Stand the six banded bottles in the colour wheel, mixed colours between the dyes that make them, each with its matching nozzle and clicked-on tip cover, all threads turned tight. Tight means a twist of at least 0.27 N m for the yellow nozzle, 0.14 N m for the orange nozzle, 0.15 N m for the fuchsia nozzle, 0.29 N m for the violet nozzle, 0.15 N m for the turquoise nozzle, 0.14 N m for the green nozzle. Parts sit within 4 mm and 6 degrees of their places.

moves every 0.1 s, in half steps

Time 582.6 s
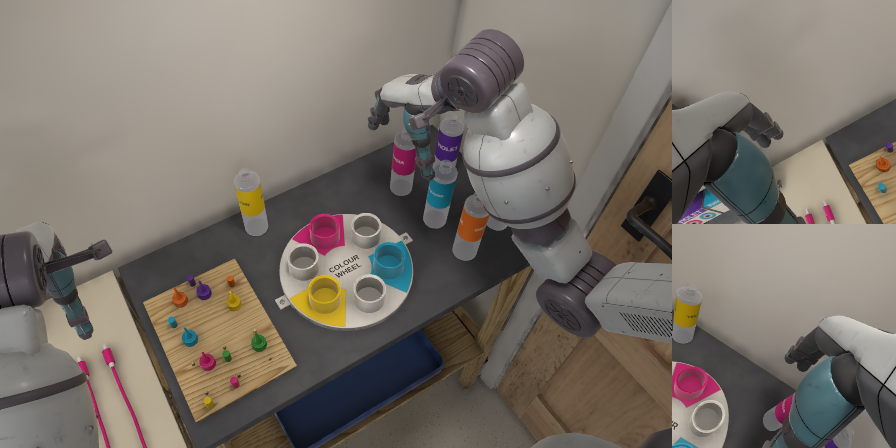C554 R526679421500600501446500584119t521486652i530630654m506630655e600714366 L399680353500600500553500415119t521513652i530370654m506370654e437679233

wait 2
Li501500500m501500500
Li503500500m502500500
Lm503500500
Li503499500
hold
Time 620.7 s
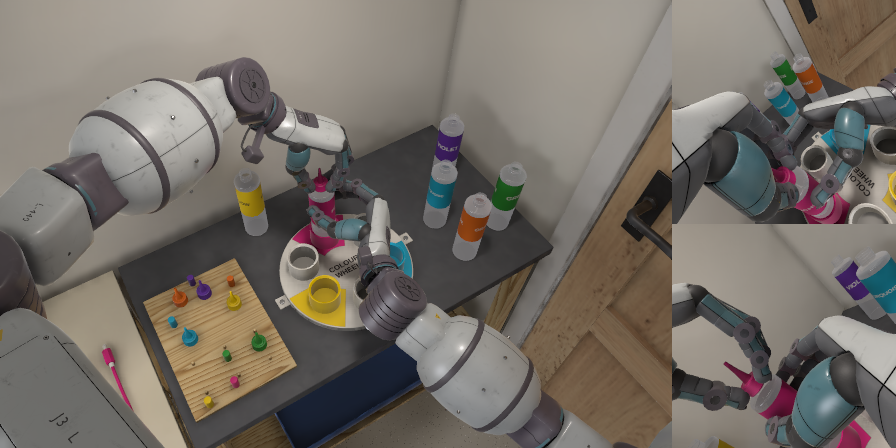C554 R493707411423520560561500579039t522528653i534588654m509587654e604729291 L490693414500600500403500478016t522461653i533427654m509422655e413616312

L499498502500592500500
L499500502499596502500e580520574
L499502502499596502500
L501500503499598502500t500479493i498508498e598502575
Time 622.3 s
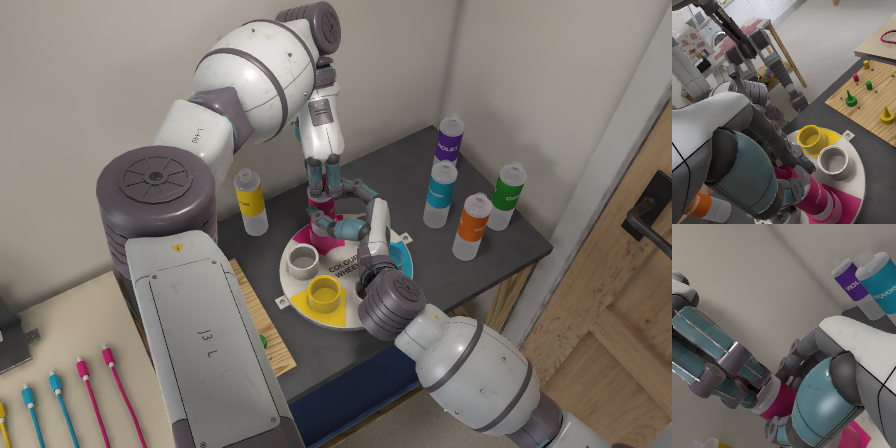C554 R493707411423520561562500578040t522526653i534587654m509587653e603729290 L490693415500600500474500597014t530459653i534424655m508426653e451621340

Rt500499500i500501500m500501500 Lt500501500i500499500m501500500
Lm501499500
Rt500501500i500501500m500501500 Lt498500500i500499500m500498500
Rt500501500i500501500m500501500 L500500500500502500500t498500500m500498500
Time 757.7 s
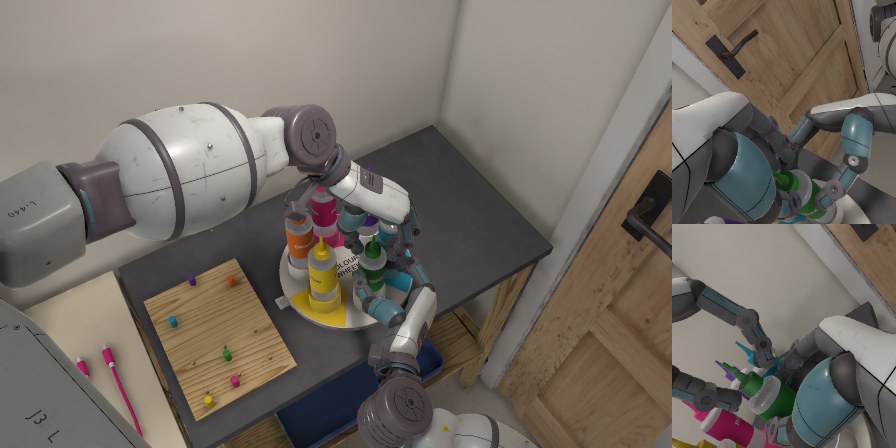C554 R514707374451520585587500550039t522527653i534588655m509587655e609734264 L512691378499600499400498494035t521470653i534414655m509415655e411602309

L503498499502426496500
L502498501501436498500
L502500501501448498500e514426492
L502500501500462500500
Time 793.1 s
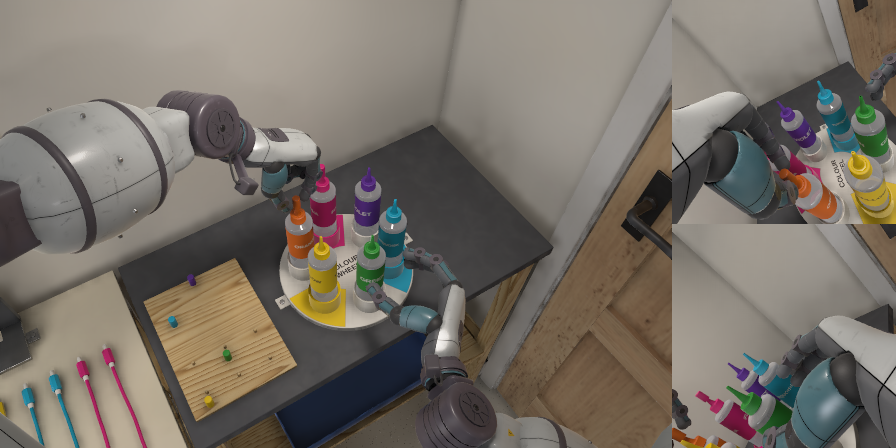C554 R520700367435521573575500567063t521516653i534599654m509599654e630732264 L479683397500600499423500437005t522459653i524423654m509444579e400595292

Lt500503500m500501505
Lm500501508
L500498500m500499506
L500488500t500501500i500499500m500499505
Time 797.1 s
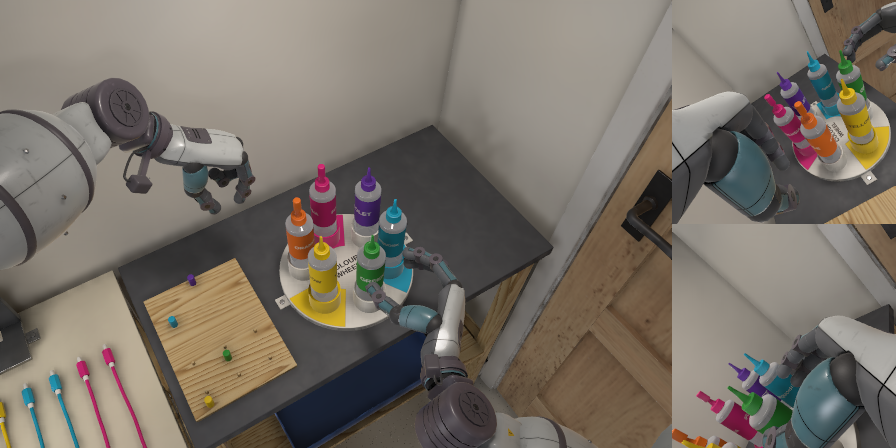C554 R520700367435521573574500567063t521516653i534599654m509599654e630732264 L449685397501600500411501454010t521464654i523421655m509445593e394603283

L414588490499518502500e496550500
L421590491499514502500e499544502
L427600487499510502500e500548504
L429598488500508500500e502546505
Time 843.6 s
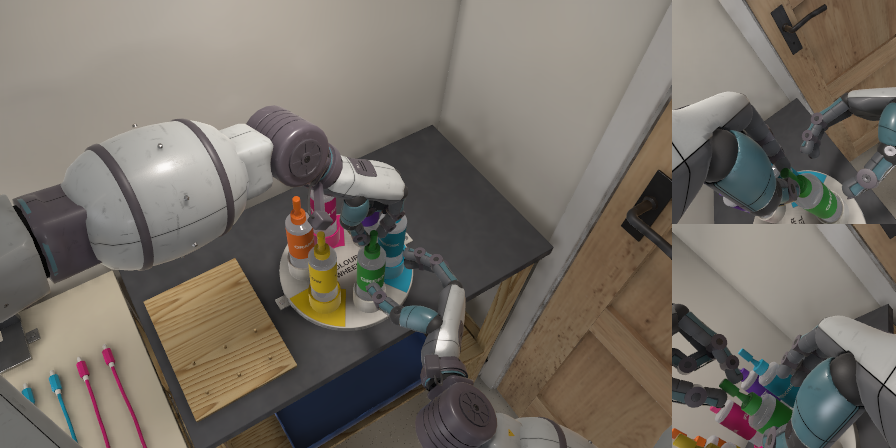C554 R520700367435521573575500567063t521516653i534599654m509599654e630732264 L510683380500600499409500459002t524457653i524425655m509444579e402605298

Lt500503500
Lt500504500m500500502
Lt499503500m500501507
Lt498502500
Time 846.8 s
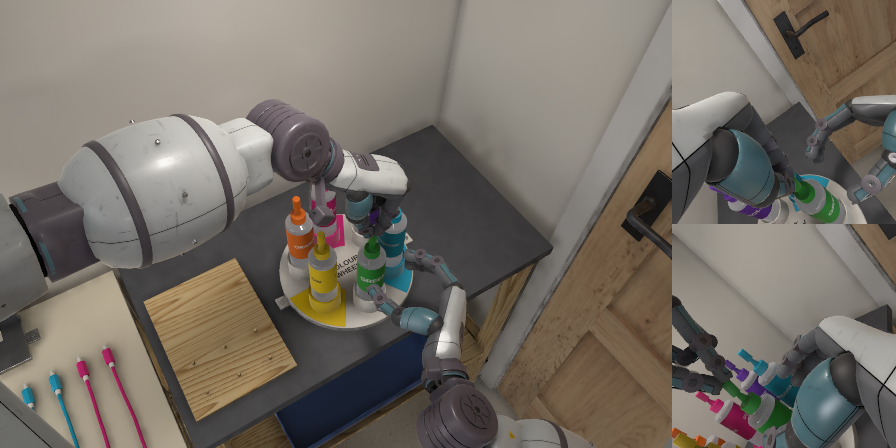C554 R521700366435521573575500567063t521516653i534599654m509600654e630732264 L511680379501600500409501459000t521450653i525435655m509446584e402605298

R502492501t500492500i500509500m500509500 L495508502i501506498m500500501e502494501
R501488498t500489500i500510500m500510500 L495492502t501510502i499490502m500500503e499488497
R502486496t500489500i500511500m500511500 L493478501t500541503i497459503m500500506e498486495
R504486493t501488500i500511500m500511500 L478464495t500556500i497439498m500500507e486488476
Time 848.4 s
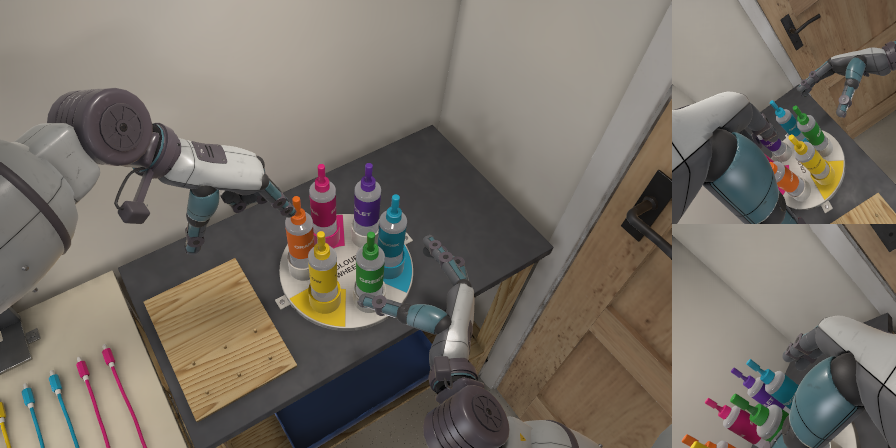C554 R522694364435520573574500567119t521486652i534630653m509630654e630732264 L463663369500600500409500459086t522514652i522370653m509446593e386605261

hold
hold
hold
hold
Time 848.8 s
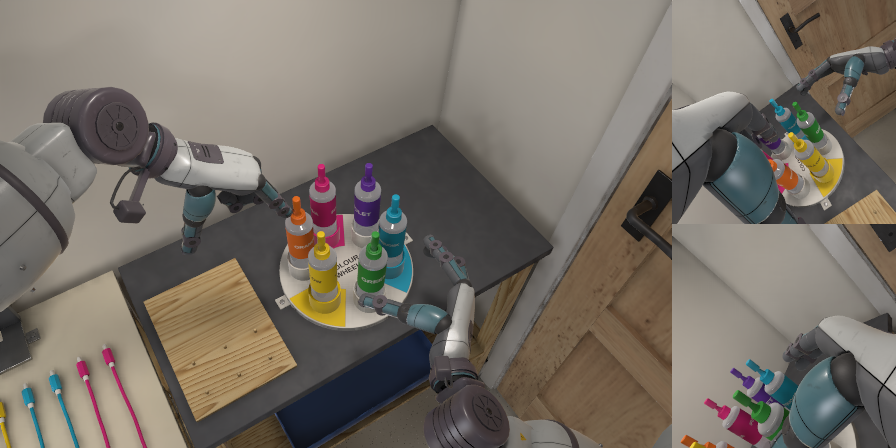C554 R522694364435521573575500567119t521486652i534630653m509630654e630732264 L462663369500600499409499459086t522514652i522370653m509446593e386606261

hold
hold
hold
hold
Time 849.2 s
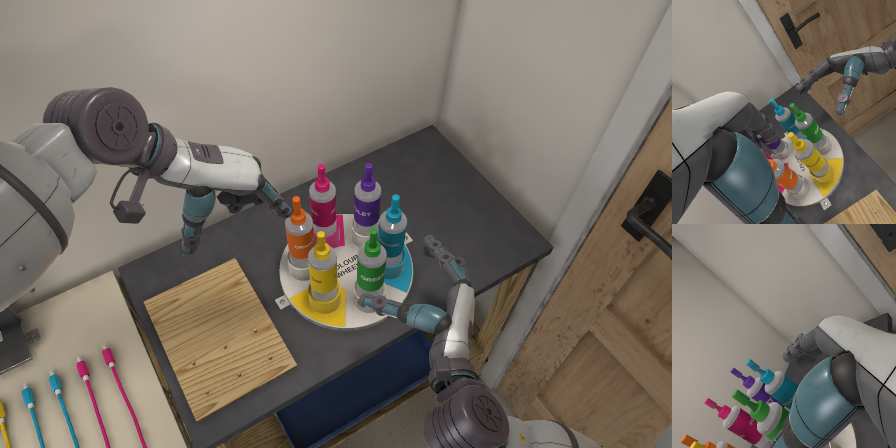C554 R522694364435521573575500567119t521486652i534630653m509630654e630732264 L462663369500600499409499459086t522514652i522370653m509446593e386606261

hold
hold
hold
hold
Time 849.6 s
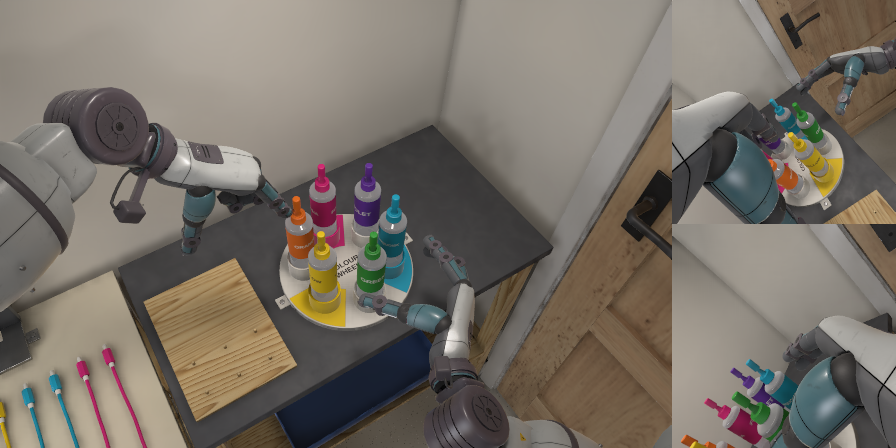C554 R522694364435521573575500567119t521486652i534630653m509630654e630732264 L462663369500600499409499459086t522514652i522370653m509446593e386606261

hold
hold
hold
hold
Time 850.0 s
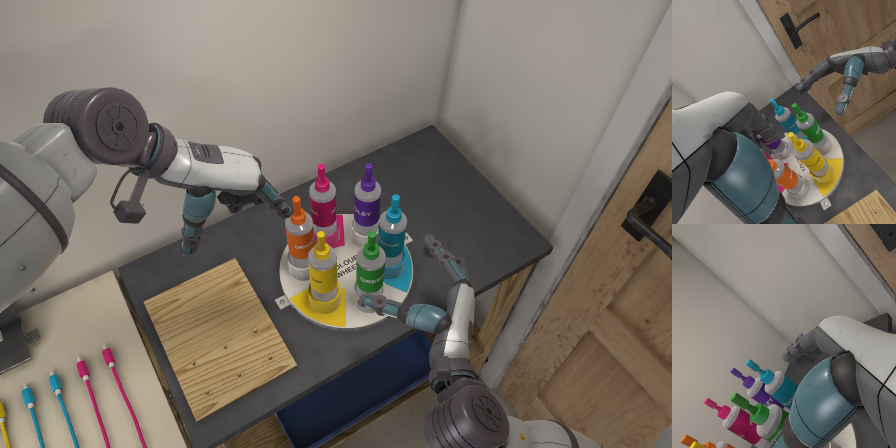C554 R522694364435521573575500567119t521486652i534630653m509630654e630732264 L462663369500600499409499459086t522514652i522370653m509446593e386606261

hold
hold
hold
hold
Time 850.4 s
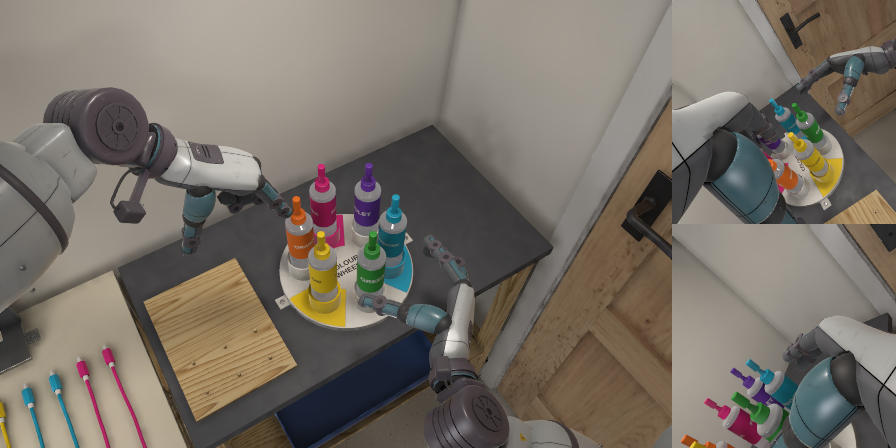C554 R522694364435521573575500567119t521486652i534630653m509630654e630732264 L462663369500600499409499459086t522514652i522370653m509446593e386606261

hold
hold
hold
hold
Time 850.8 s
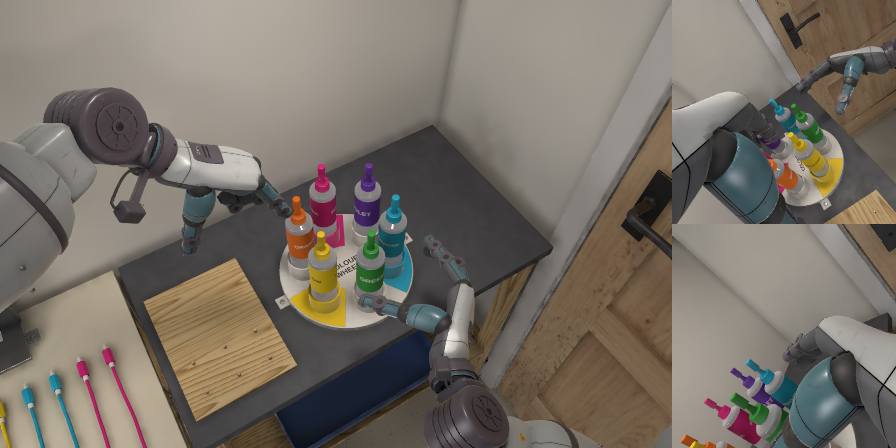C554 R522694364435521573575500567119t521486652i534630653m509630654e630732264 L462663369500600499409499459086t522514652i522370653m509446593e386606261

hold
hold
hold
hold
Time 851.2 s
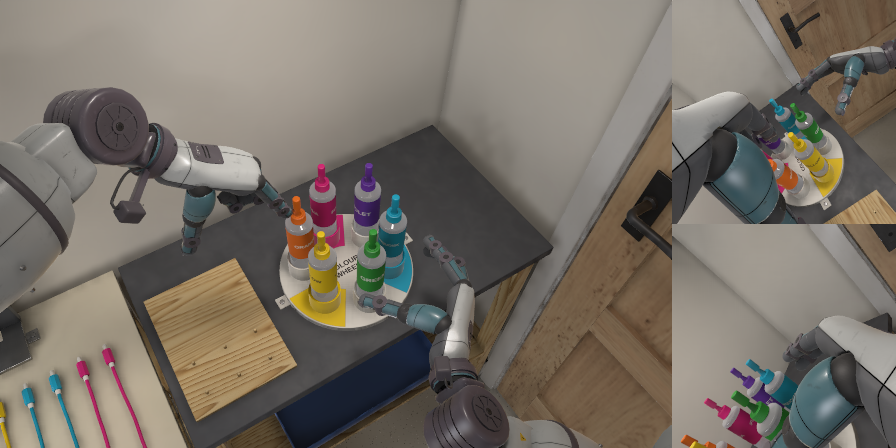C554 R522694364435521573575500567119t521486652i534630653m509630654e630732264 L462663369500600499409499459086t522514652i522370653m509446593e386606261

hold
hold
hold
hold
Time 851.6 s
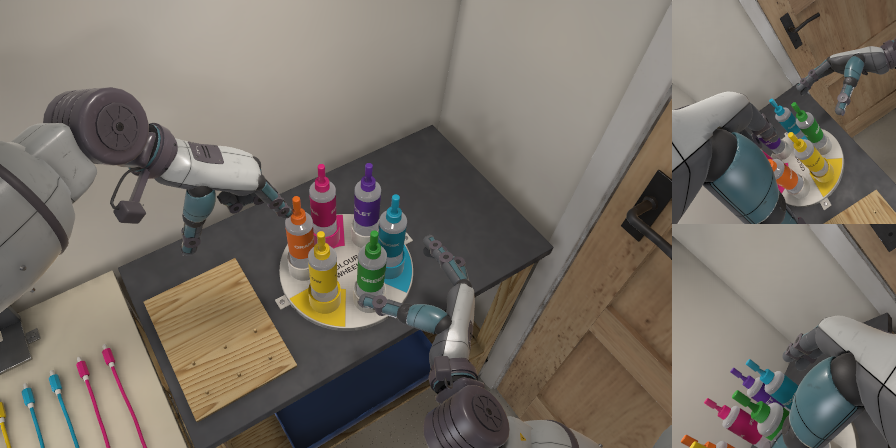C554 R522694364435521573575500567119t521486652i534630653m509630654e630732264 L462663369500600499409499459086t522514652i522370653m509446593e386606261

hold
hold
hold
hold
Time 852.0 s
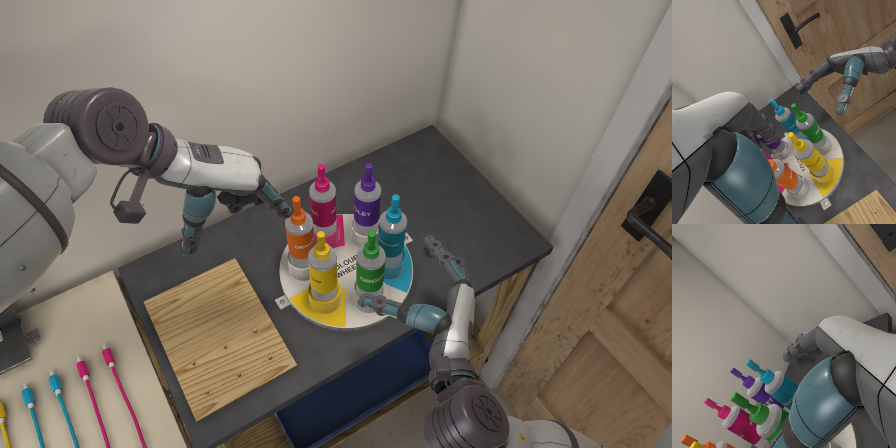C554 R522694364435521573575500567119t521486652i534630653m509630654e630732264 L462663369500600499409499459086t522514652i522370653m509446593e386606261

hold
hold
hold
hold
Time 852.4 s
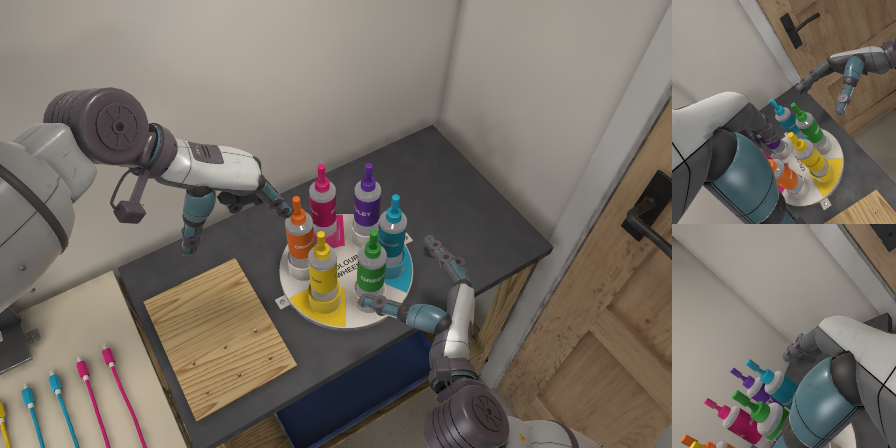C554 R522694364435521573575500567119t521486652i534630653m509630654e630732264 L462663369500600499409499459086t522514652i522370653m509446593e386606261

hold
hold
hold
hold
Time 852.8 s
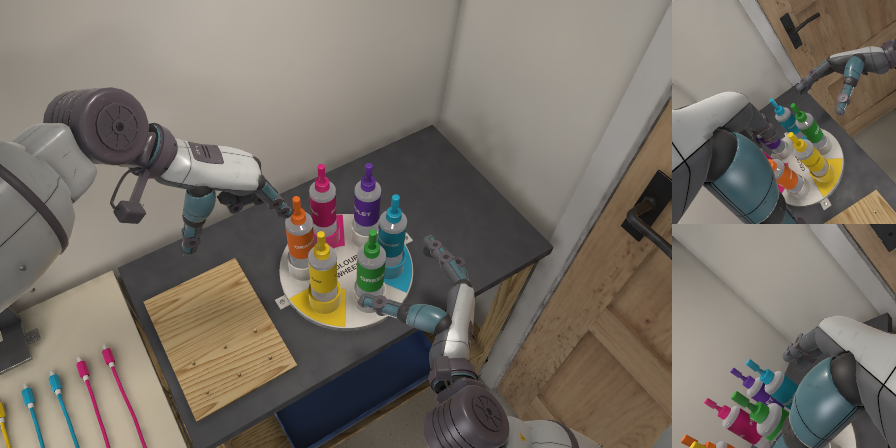C554 R522694364435521573575500567119t521486652i534630653m509630654e630732264 L462663369500600499409499459086t522514652i522370653m509446593e386606261

hold
hold
hold
hold
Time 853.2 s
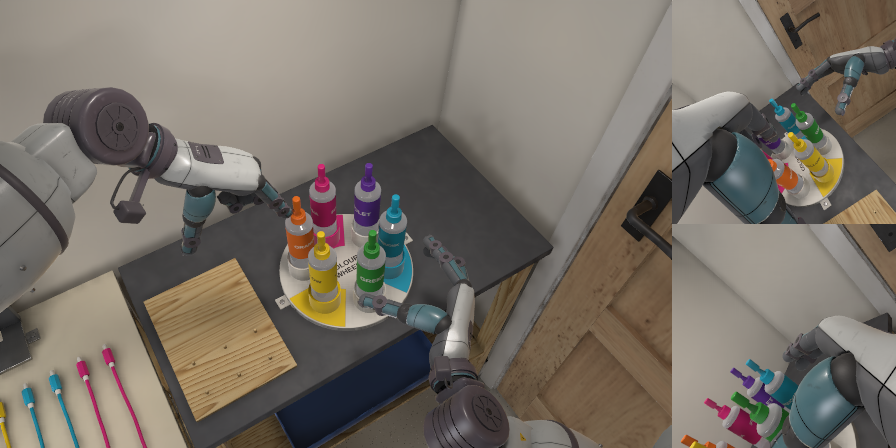C554 R522694364435521573575500567119t521486652i534630653m509630654e630732264 L462663369500600499409499459086t522514652i522370653m509446593e386606261

hold
hold
hold
hold
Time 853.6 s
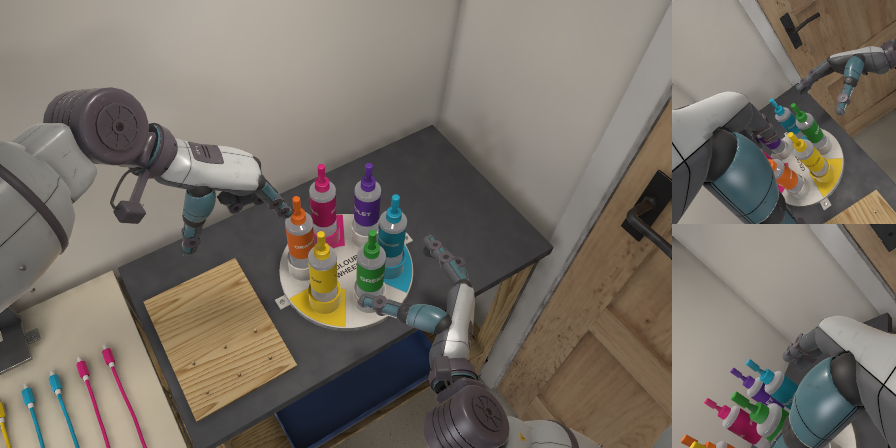C554 R522694364435521573575500567119t521486652i534630653m509630654e630732264 L462663369500600499409499459086t522514652i522370653m509446593e386606261

hold
hold
hold
hold
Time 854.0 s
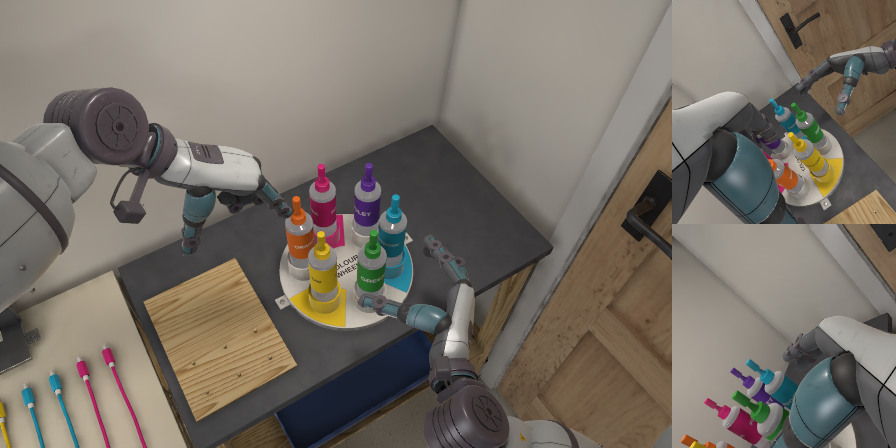C554 R522694364435521573575500567119t521486652i534630653m509630654e630732264 L462663369500600499409499459086t522514652i522370653m509446593e386606261

hold
hold
hold
hold
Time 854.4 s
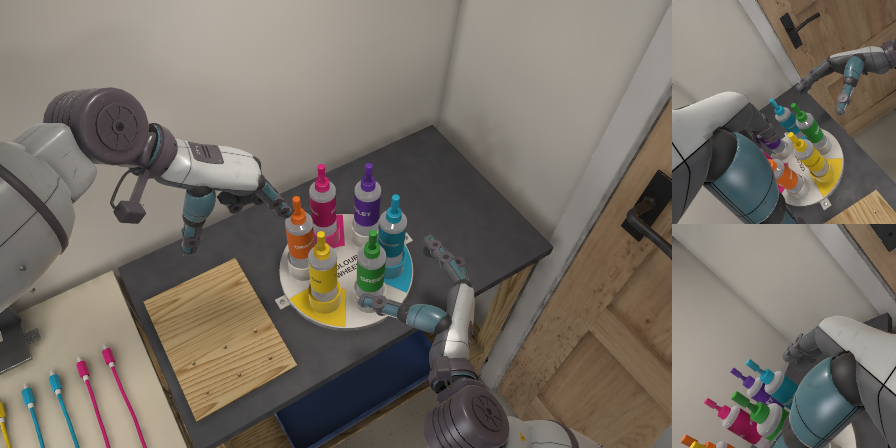C554 R522694364435521573575500567119t521486652i534630653m509630654e630732264 L462663369500600499409499459086t522514652i522370653m509446593e386606261

hold
hold
hold
hold
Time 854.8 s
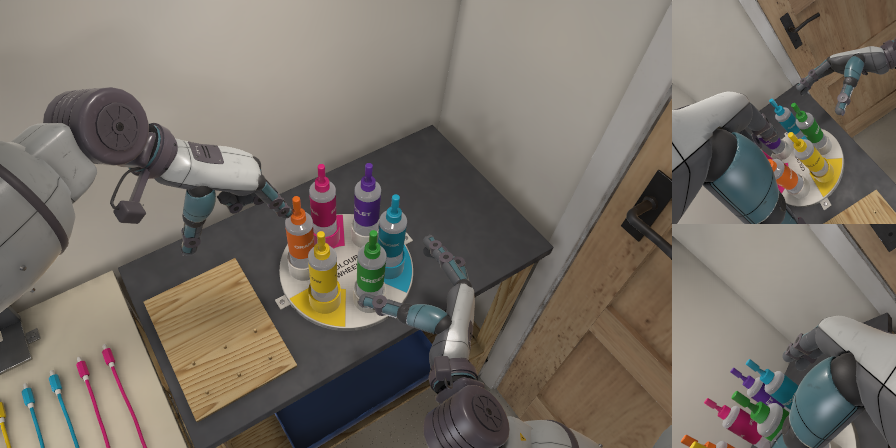C554 R522694364435521573575500567119t521486652i534630653m509630654e630732264 L462663369500600499409499459086t522514652i522370653m509446593e386606261

hold
hold
hold
hold
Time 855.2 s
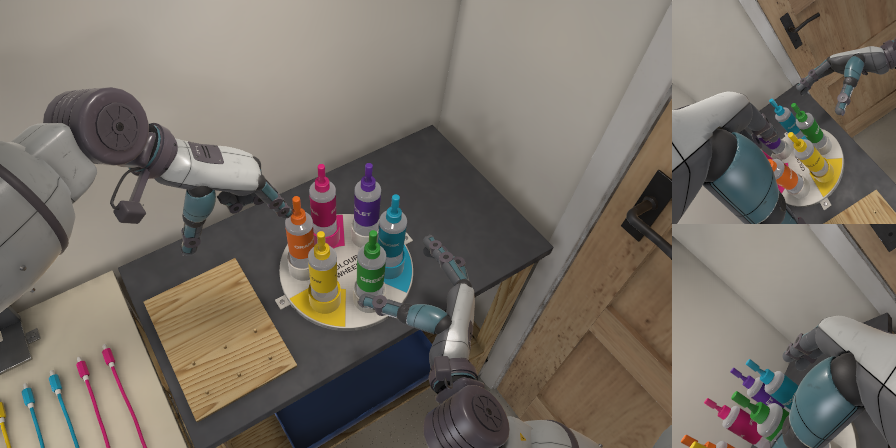C554 R522694364435521573575500567119t521486652i534630653m509630654e630732264 L462663369500600499409499459086t522514652i522370653m509446593e386606261

hold
hold
hold
hold
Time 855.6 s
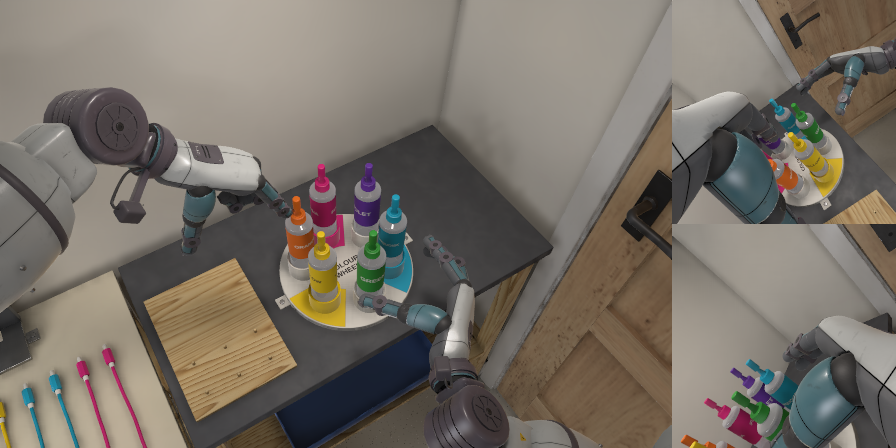C554 R522694364435521573575500567119t521486652i534630653m509630654e630732264 L462663369500600499409499459086t522514652i522370653m509446593e386606261

hold
hold
hold
hold
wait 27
done
